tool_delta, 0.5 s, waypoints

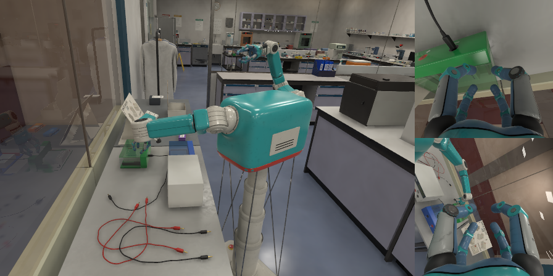R 195 161 1497, -86 21 -47, -51 -32 80, 39, tips 0 -27 123, 26 0 123, 0 26 123, -26 0 123. L -359 689 1333, -35 93 7, 51 25 -82, 40, tips 0 26 123, 26 0 123, 0 -27 123, -27 0 123. Base. Camera 813, 2 41 91, 100 -5 0

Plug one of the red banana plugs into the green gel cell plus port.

R500501500500500500501t500500500i501500500m500501500r499500500 L367533539511516550499t500500500i501500500m500500500r500500500 B499500500
